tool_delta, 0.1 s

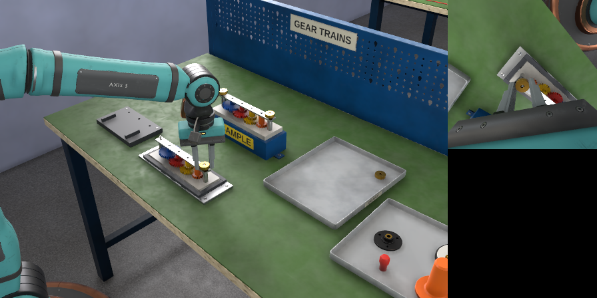R -85 754 1043, 0 100 0, -99 0 -11, 27. Camera 834, -3 56 83, 100 5 0

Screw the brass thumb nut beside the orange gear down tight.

R500500500500500576474
